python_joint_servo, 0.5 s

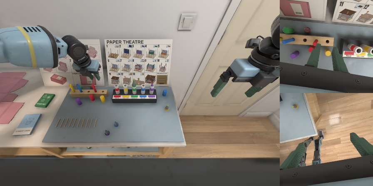R joints 108 66 -76 121 -81 102 -124, 390 -313 1096, 1 1 -100, 0 -100 -1, 110. L joints 121 34 -123 81 98 -56 36, 608 246 966, 24 -4 -97, -14 -99 1, 28. Torso joints 479. Base. Head 0 50. Camera 139 0 1395, 64 0 -77, 0 -100 0
right.servo_j([1.892, 1.153, -1.334, 2.109, -1.422, 1.785, -2.168])
right.gripper.move(0.110)
left.servo_j([2.111, 0.597, -2.152, 1.418, 1.713, -0.971, 0.630])
left.gripper.move(0.028)
torso.move(0.479)
base.move(0.000, 0.000, 0.000)
head.move(0.000, 0.875)

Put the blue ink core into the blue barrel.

right.servo_j([1.891, 1.154, -1.334, 2.108, -1.422, 1.785, -2.170])
left.servo_j([2.042, 0.765, -2.138, 1.332, 1.685, -0.956, 0.522])
